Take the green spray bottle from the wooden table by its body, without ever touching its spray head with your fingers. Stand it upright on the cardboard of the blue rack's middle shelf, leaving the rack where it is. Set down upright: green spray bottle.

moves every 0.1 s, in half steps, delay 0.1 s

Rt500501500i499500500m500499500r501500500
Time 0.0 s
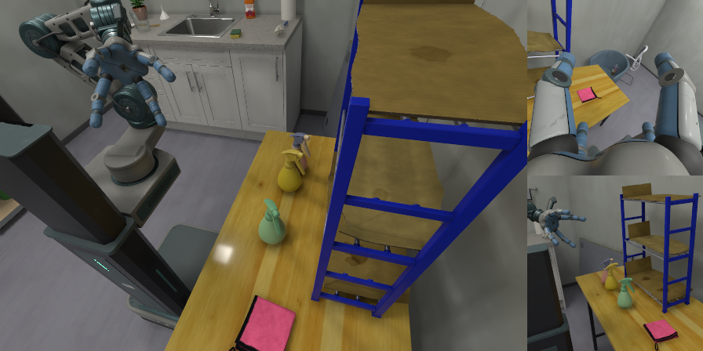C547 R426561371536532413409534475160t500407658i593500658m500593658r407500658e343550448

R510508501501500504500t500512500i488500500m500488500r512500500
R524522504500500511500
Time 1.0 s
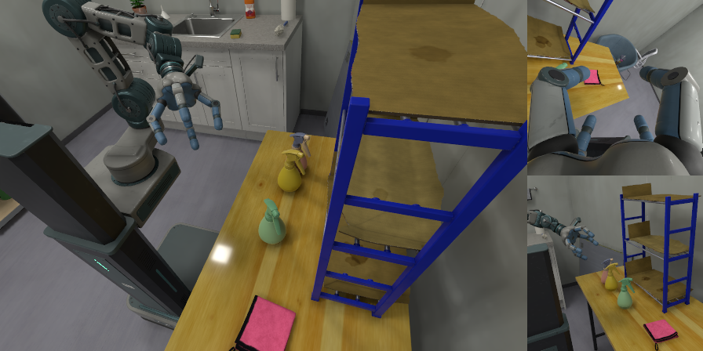C547 R451592377531544416408491461112t500435657i566500658m500566658r434500658e373536446

R544590509502474530500t500502500i498500500m500498500r502500500
R541588509502472527500t500499500
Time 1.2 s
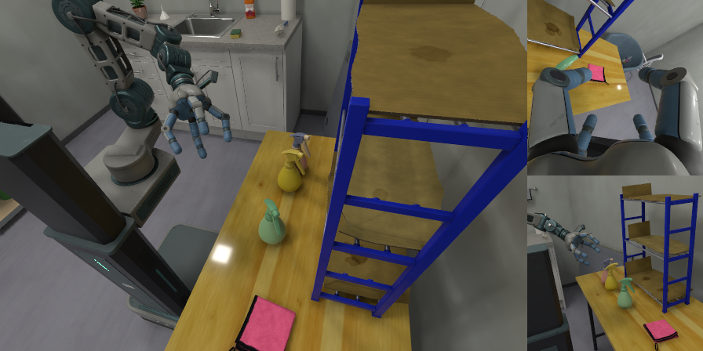C547 R456602378534548419414481453102t500439657i561500658m500561658r439500658e380536446

R537588508502472527500t500497500e548504493
R531588508500470525500e551506493
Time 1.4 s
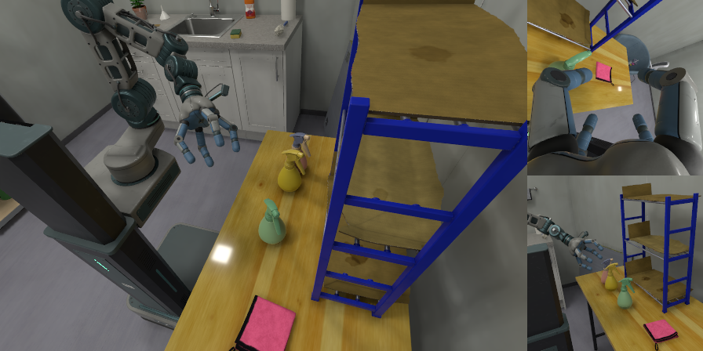C547 R459611379536552423421473445107t500437657i563500658m500563658r437500658e385536446

R531586505500470525500
R524584507502468524500
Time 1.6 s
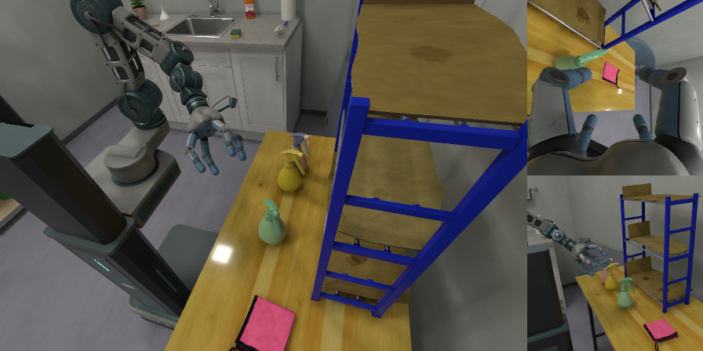C547 R463621379539555427430466437108t500437657i563500658m500563658r437500658e392537445

R523584505502468521500
R524586504500468523500e531532474
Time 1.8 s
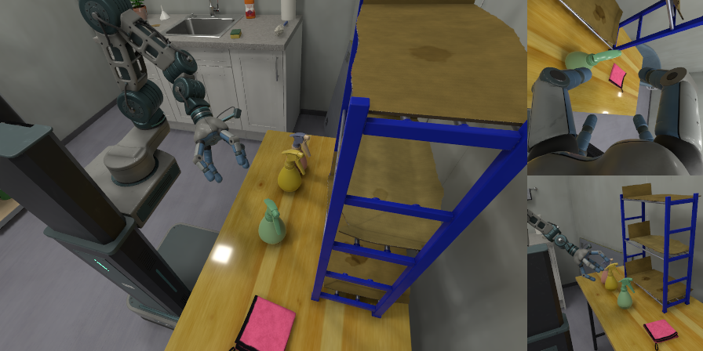C547 R466630380543559432441461429108t500437657i564500658m500564658r437500658e398537443

R521586504500468523500e529538470
R516594501500464523500
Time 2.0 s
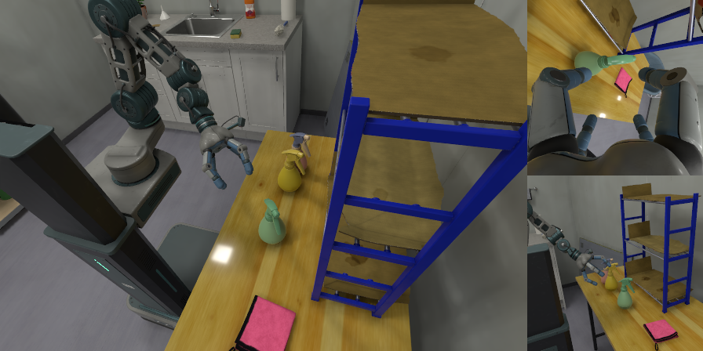C547 R468638381545563436452457424108t500437657i564500658m500564658r436500658e401541441

R521592498499464521500
R523586500500466520500
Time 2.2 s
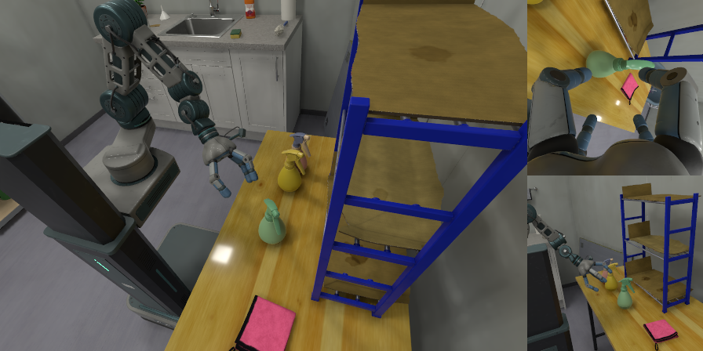C547 R470648381547566442466453418108t500437657i564500658m500564658r436500658e407544437

R514574500500472517500
R511558497500478514500
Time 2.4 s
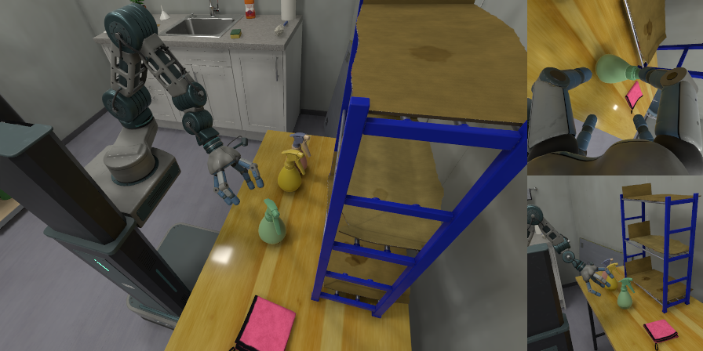C547 R472657381548570447478451416108t500437657i564500658m500564658r436500658e412548433

R511536497500486508500
R504516499
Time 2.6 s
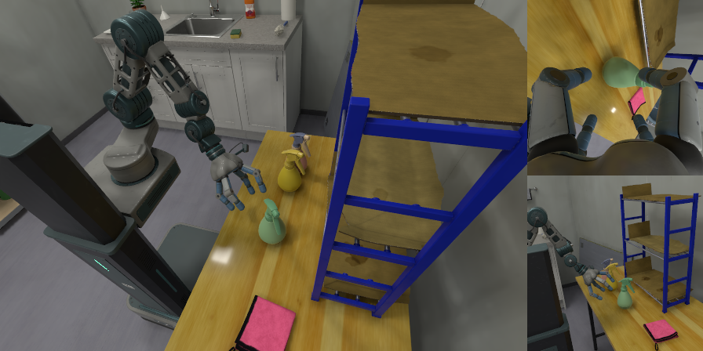C547 R473661381549572450485450415108t500437657i564500658m500564658r436500658e415550430

R500502500501498501500
hold
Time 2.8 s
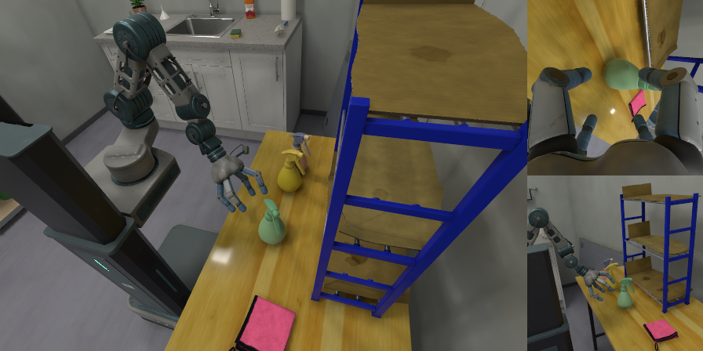C547 R473662381549572450485451414108t500437657i564500658m500564658r436500658e415550430

hold
R508508494
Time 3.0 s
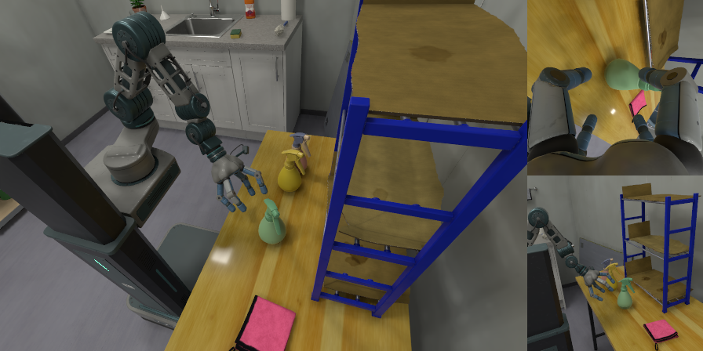C547 R473662381549572451486451414108t500437657i564500658m500564658r436500658e415550430

R520520485
R535534475
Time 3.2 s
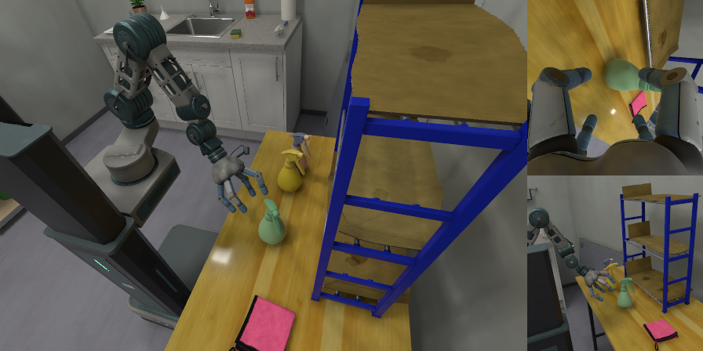C547 R475664379549572451486451414108t500437657i564500658m500564658r436500658e418552429

R543542467
R550548459501498499500
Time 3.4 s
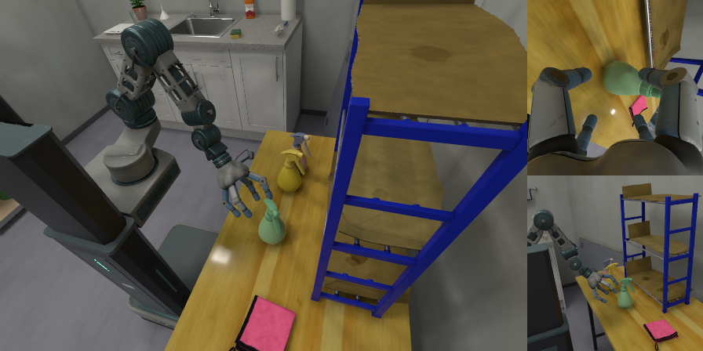C547 R479668376548572450486451414108t500437657i564500658m500564658r436500658e423556426

R553548457
R546542461
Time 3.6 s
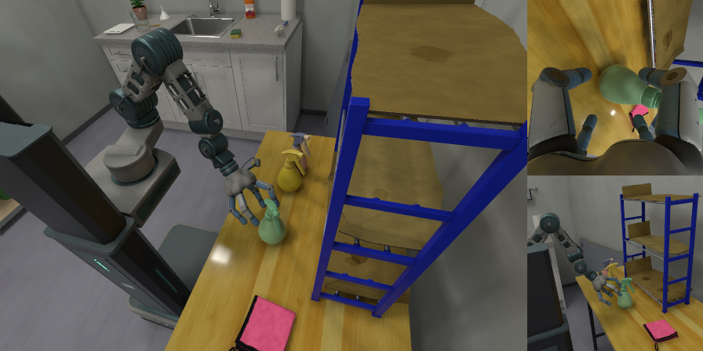C547 R485673371549572451486451414108t500437657i564500658m500564658r436500658e429561421

R535534470
R524524478
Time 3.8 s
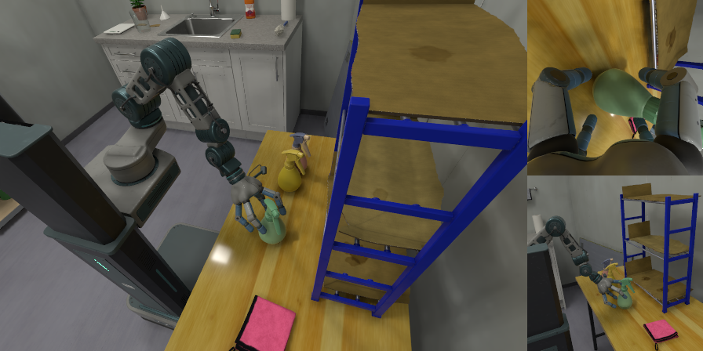C547 R489677368549572451486451414108t500437657i564500658m500564658r436500658e433565418

R517518483
R508510491
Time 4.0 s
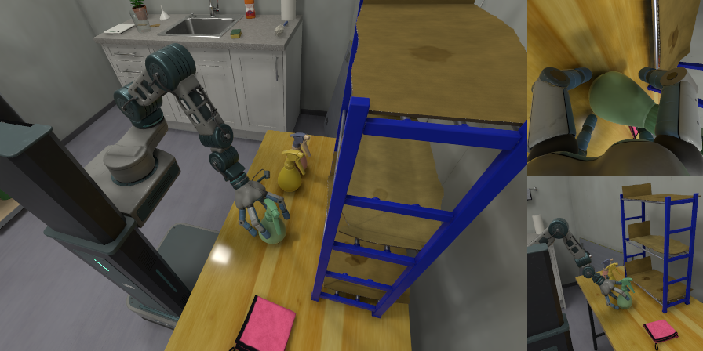C547 R491679366549572451486451414108t500437657i564500658m500564658r436500658e434567416

hold
hold
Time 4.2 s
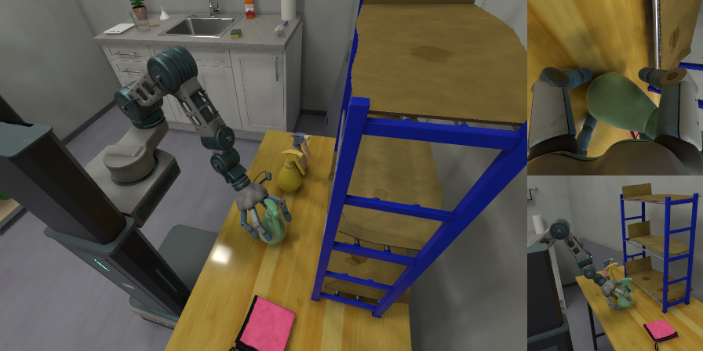C547 R491679366549572451486451414108t500437657i564500658m500564658r437500657e435567416

Rt500505500i495500500m500495500r505500500
hold
Rt500505500i495500500m500495500r505500500
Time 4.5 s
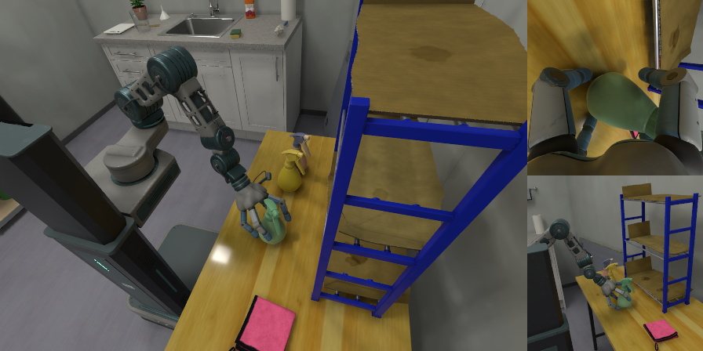C547 R491679366549572451486451414104t500439657i562500658m500562658r439500657e435567416

Rt500505500i495500500m500495500r505500500
Rt500505500i495500500m500495500r505500500
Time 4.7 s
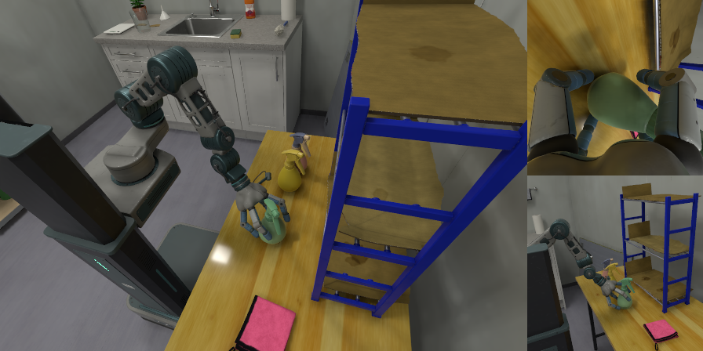C547 R491679366549572451486451414098t500442657i559500658m500559658r442500657e435567416

Rt500505500i495500500m500495500r505500500
Rt500505500i495500500m500495500r505500500
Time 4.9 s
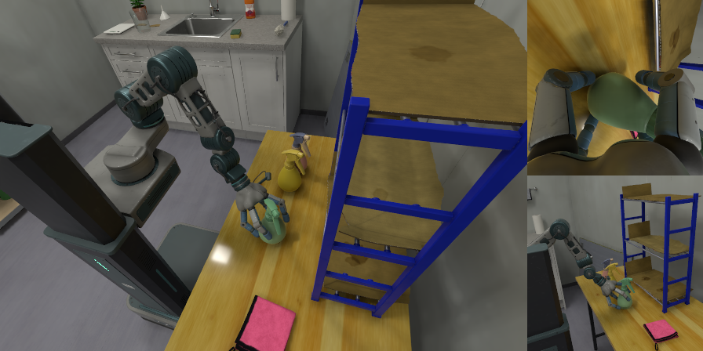C547 R491679366549572451486451414092t500445657i556500658m500556658r444500658e435567416

Rt500505500i495500500m500495500r505500500
Rt500499500i499500500m500500499r500500499
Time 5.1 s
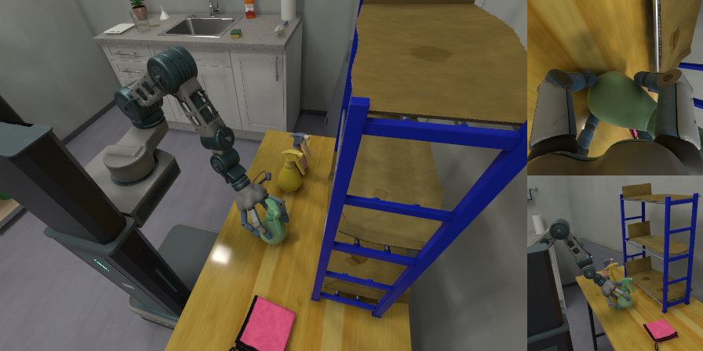C547 R491680366549572451486451414090t500446658i554500658m500555657r446500657e435567416

Rt500504499i494500499m500494499r506500499
Rt500508499i488500498m500487498r513500498
Rt500512498i483500497m500482497r518500497
R501492501
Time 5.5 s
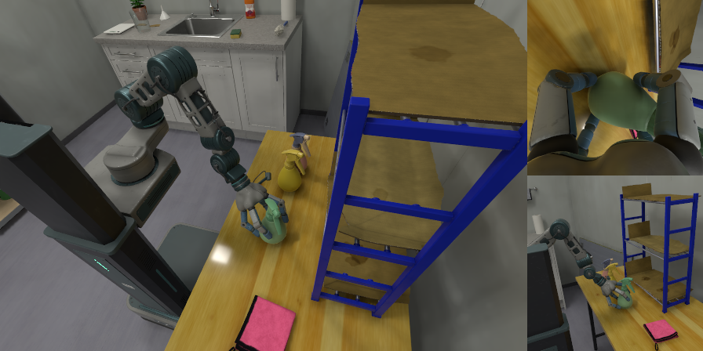C547 R491680366549572451486451414087t500448657i553500657m500554657r447500657e435567416

R501476501
R500454503
